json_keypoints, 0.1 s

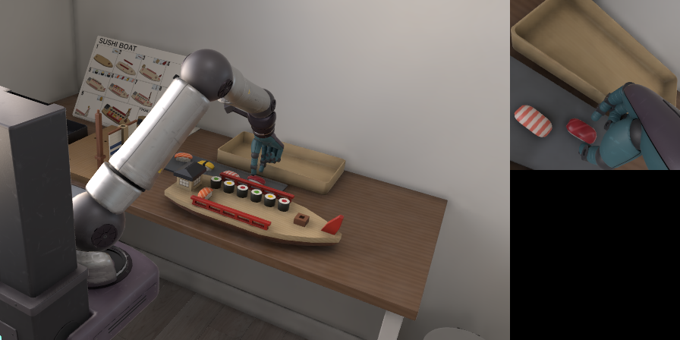R 654 -62 56, -21 1 -98, 98 -1 -21, 21, tips 15 21 125, 16 72 125, 6 44 74, -10 40 66, -22 39 60. Base. Camera -534 -589 721, 81 37 -46, 46 -88 10
{"arm": {"points": [678.6, -62.9, 173.3, 633.4, -62.0, 60.3, 673.7, -62.6, 51.7], "thumb": [15.2, 21.5, 124.6], "index": [15.6, 71.9, 125.3], "middle": [6.4, 43.5, 74.3], "ring": [-9.9, 40.2, 66.2], "little": [-21.6, 39.1, 59.6]}, "base": [0.0, 0.0, 0.000]}

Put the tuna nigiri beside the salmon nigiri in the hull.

{"arm": {"points": [679.6, -62.8, 153.5, 634.3, -61.8, 40.5, 674.5, -62.4, 31.9], "thumb": [15.0, 21.5, 124.1], "index": [15.5, 71.0, 125.3], "middle": [6.3, 43.6, 74.1], "ring": [-9.9, 40.3, 65.9], "little": [-21.4, 39.1, 59.7]}, "base": [-0.2, 0.1, 0.000]}
